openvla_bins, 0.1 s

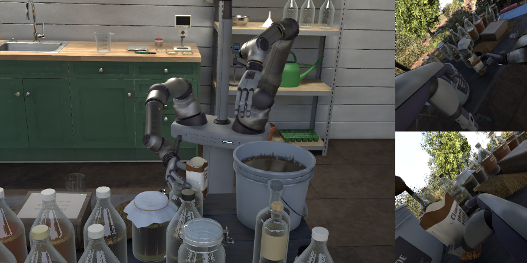R -12 185 1685, 81 45 -38, -53 27 -80, 79, tips 17 2 138, 27 100 140, 5 94 138, -16 97 134. L 177 -87 1800, -3 94 35, 33 -32 89, 106, tips 17 12 136, 28 -115 137, 6 -111 138, -17 -115 134. Camera 856, 3 -94 -35

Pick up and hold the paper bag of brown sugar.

128 128 128 128 128 128 153 128 129 128 128 128 128 128 128 128 128 128 128 128 128 128 128 128 128 196 128 128 128 128 128 128 128 149 114 130 151 114
